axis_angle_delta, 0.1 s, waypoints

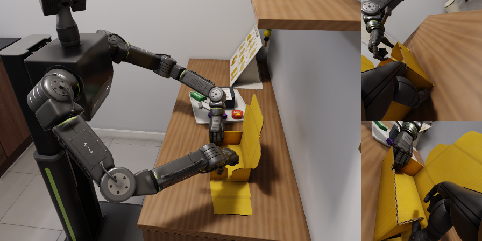R 578 -54 55, 13 20 -97, 50 83 24, 29, tips 13 11 91, 13 67 92, 5 37 62, -8 34 56, -18 33 50. L 524 144 13, 3 -8 -100, 3 100 -8, 4, tips 14 -37 102, 18 -54 104, 3 -53 104, -11 -52 102, -23 -54 91. Base. Camera 526 -858 801, -12 82 -56, 99 13 -2

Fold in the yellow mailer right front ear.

right position: -1.5 3.1 -0.1; rotation: 0.00 0.00 1.00 8.0; gripper: 2.8; thumb: 0.0 0.0 0.0; index: 0.0 0.0 0.0; middle: 0.1 0.0 0.0; ring: 0.0 0.0 0.0; little: 0.0 0.0 0.0
left position: -0.1 0.2 -1.7; rotation: 0.80 0.14 -0.58 0.4; gripper: 0.0; thumb: 0.0 -1.2 -0.5; index: 0.0 0.7 -0.2; middle: 0.0 0.2 -0.1; ring: 0.0 0.0 0.0; little: 0.0 0.0 0.0
base: 0.0 0.0 0.1
